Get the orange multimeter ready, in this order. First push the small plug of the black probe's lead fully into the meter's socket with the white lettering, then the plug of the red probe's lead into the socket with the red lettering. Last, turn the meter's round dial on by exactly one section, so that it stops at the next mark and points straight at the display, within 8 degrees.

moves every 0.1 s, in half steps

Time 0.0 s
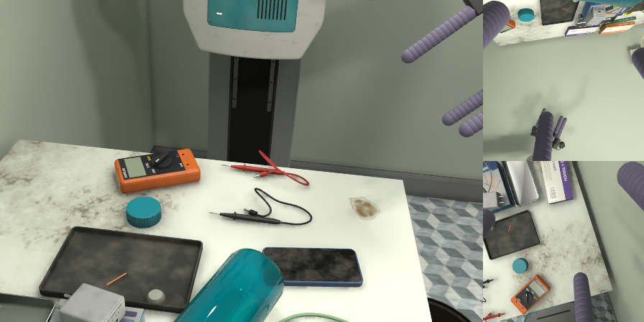C534 R411544413484581444409465476116e470488535 L562577397425565489513498401116e631520500

R499498503 L499498503500500500491
L486506508496506500500
L469520519490514498481
L449540528488520497500
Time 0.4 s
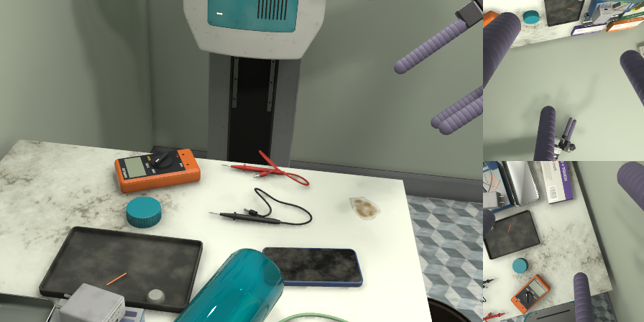C534 R411544413484581444409465476116e471488534 L558581399424565491506493400097e631521499

L431556536487522500491
L422566540485522500500
L420568541484522499491
L422570540486520498500
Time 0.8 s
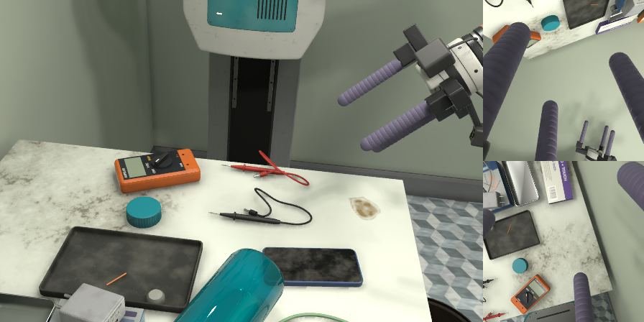C534 R411544413484581444409465476116e471488534 L541596408424565497489482402079e630523495

L421572539487520500490e487524462
L425576537487522500500e484530457
L428580535486522498491e478532453
L435580530486520498500e476534452
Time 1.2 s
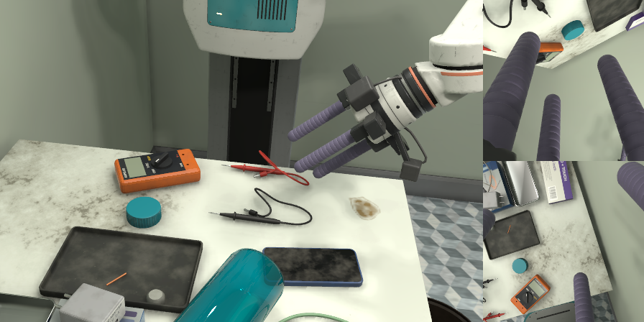C534 R411544413484581444409465476116e471488534 L525613415425566503472473408059e626529486

L441578525485520500491e473536451
L454568519485522500500e475536454
L468558512487520500500e478536462
L481536507488514499500e486526475
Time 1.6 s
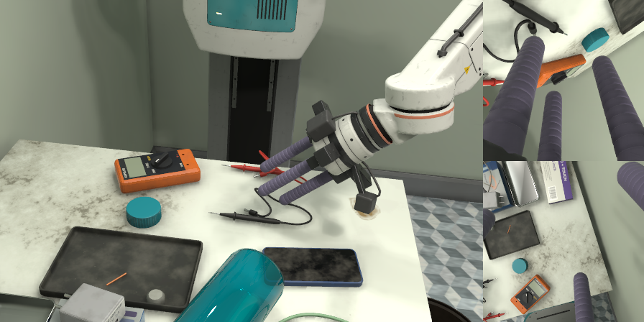C534 R411545413484581444409465476116e471488535 L516628419426567508458464416050e621536477

L494514505e493510490
Le496504495
L499498503500500500500
L498498501500500500482
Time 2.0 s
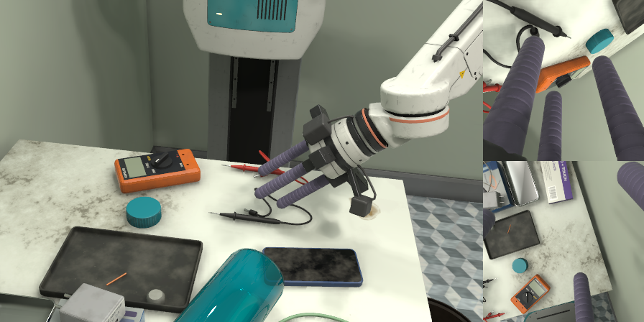C534 R411544413484581444409465476116e471488535 L515629419426567508457463418050e621537476

R498500501 L492502502
L481510502500500500471
L471516504
L466518507
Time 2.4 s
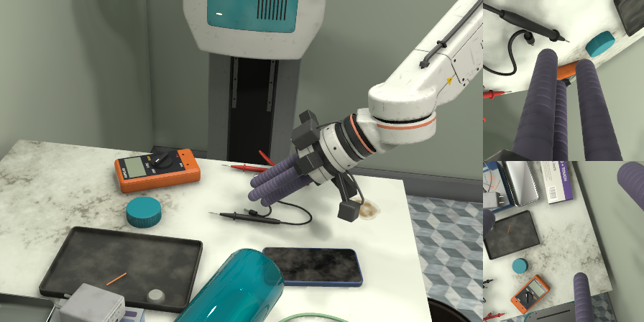C534 R411544413484581444409465476116e470488534 L511632419426567509457463418021e618538474

L466520507
L466524507
L471522504500502500500
L480520505
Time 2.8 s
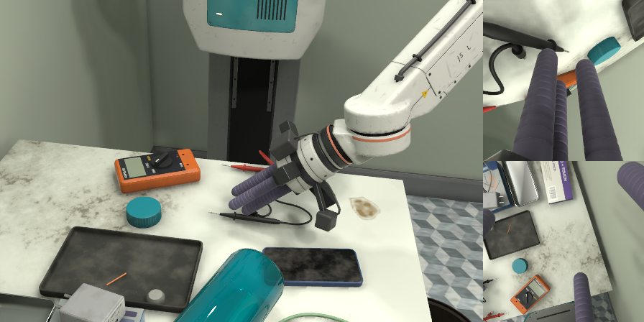C534 R411544413484581444409465476116e471488534 L504637420426567510456463418021e613540470

L490518502
L496520502
L498518501
L501516502
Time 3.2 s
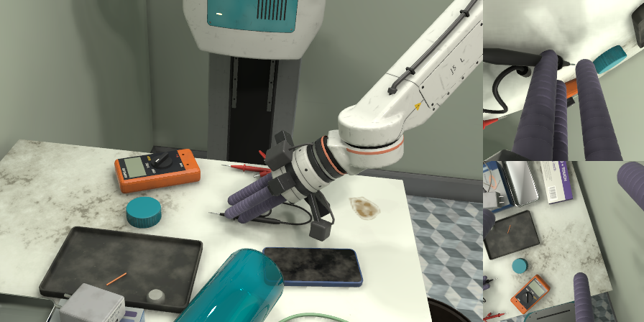C534 R411544413484581444409465476116e471488535 L503642420426567509456463418021e612543468

L501510502
hold
hold
L501504502500500500494
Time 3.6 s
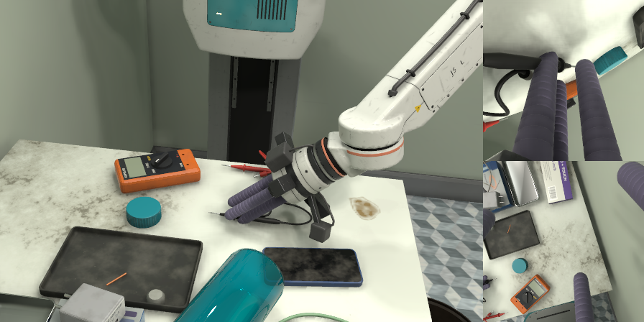C534 R411544413484581444409465476116e470488534 L503642420426567509456463418020e612544468

hold
L503504503499500498490
L501502502499500498494
L501502502
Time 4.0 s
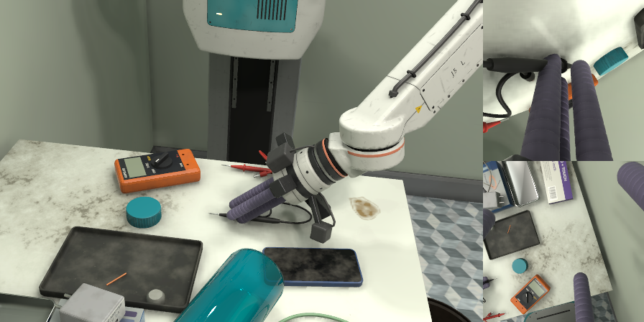C534 R411544413484581444409465476116e470488534 L504642420426567509456463418012e612544468

L501502502
L501502502500500500496
hold
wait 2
L501498502
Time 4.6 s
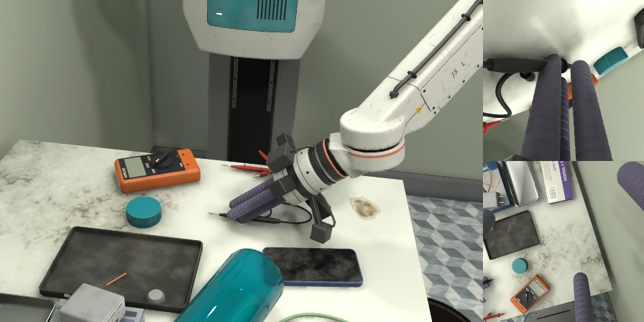C534 R411544413484581444409465476116e470488534 L504642420426566509456463418012e612544468

L500494500
L498492492
L498492481
L497494475
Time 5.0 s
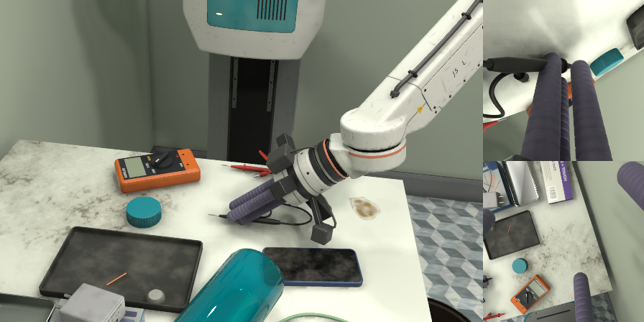C534 R411544413484581444409465476116e470488534 L503641418426567509456463418012e611544467

L496498473
L495502480
L498504486500498500510
L498500492500498500506
